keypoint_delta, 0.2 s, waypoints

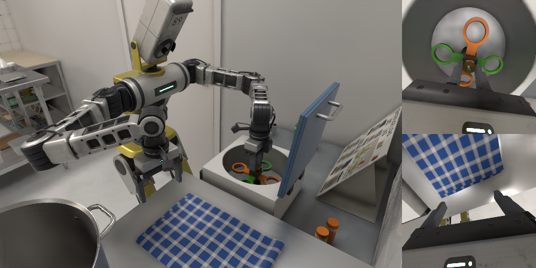R -126 497 555, 0 100 0, -75 0 -66, 110. L 182 579 753, 0 100 0, 63 0 78, 28. Base. Camera 714, -1 51 86, 100 3 0

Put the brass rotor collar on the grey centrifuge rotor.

L500506500494500492506500508 B500500500
